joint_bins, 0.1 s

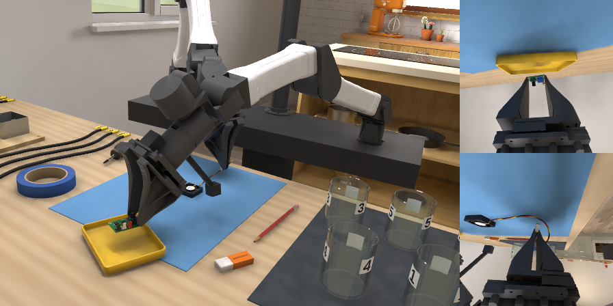R joints 41 25 117 -3 74 -19, 379 26 29, 29 62 -73, -91 41 -1, 3. L joints 24 72 33 23 91 1, 690 26 45, 72 -30 -62, 38 93 0, 29. Camera 1168 406 404, -84 -39 -37, -45 89 7

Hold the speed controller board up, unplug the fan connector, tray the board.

128 128 128 128 128 128 0 128 130 127 127 128 128 64
